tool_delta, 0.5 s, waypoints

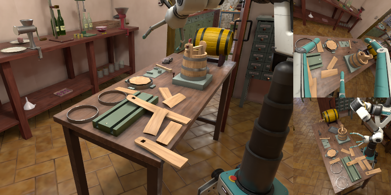R 77 159 941, -20 51 84, 95 -9 28, 170, tips 0 -91 200, 79 46 200, -79 46 200. Base. Camera 517, 0 45 89, 100 0 0

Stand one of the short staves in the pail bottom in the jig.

R378464472486482506457t500523500i480489500m519489500
